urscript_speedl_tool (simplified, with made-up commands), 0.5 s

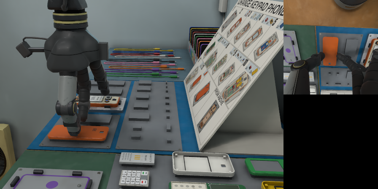R -126 250 529, 0 100 0, 8 0 100, 36, tips 0 -31 176, 30 125 157, 0 28 178, -30 125 157. Camera 293, 0 35 94, 100 0 0

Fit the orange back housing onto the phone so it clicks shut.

speedl(in_tool([-0.001, 0.000, 0.016, 0.00, 0.00, 0.00]), a=5)
rq_move(195)
set_thumb([0.000, 0.000, 0.000])
set_index([0.000, 0.000, 0.000])
set_middle([0.000, 0.000, 0.000])
set_ring([0.000, 0.000, 0.000])
